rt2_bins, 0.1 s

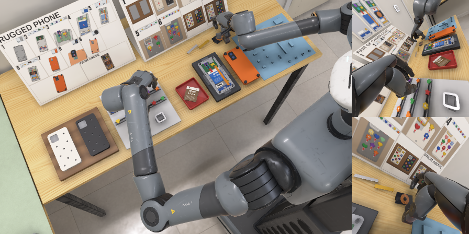R 616 -184 39, 2 0 -100, 95 -31 2, 27, tips 17 16 108, 27 76 109, 6 44 75, -13 40 67. L 560 211 104, 4 -18 -98, -49 86 -17, 21, tips 17 -28 123, 25 -66 125, 6 -65 125, -14 -66 121. Base. Camera 62 438 1147, 32 -21 -93, -61 -79 -3

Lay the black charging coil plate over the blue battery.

0 128 128 123 128 128 128 182 128 128 128 128 128 128 128 128 128 128 128 128 128 128 128 128 128 128 200 128 128 128 128 128 128 128 128 128 128 128 128 128 128 128
